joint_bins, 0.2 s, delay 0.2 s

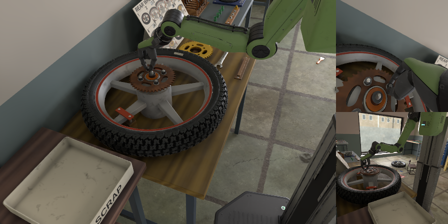R joints 14 13 91 -69 30, 567 -275 174, 4 8 -100, 89 -46 0, 3, tips 15 34 123, 16 60 125, 7 45 63, -10 42 56. Torso joints 896. Base. Camera 272 550 777, 19 -69 -70, -97 -22 -6

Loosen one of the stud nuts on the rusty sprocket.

129 127 127 127 111 0 128 128 128 128 128 128 128 128 128 128 128 128 128 128 128 128
